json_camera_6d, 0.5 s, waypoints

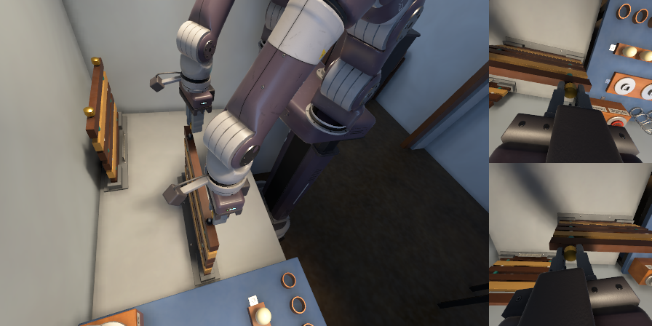R -141 -109 634, -19 62 76, 50 73 -47, 24. L -57 105 483, -19 61 77, 32 78 -54, 24. Base. Camera 1522, 19 -62 -76
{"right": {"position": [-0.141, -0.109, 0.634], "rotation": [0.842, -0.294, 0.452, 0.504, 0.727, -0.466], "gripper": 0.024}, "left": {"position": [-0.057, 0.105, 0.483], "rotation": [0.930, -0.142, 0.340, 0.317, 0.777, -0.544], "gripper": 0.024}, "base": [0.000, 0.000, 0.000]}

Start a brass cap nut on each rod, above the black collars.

{"right": {"position": [-0.141, -0.109, 0.634], "rotation": [0.760, -0.394, 0.516, 0.620, 0.679, -0.395], "gripper": 0.001}, "left": {"position": [-0.058, 0.105, 0.483], "rotation": [0.884, -0.237, 0.404, 0.429, 0.754, -0.497], "gripper": 0.001}, "base": [0.000, 0.000, 0.000]}
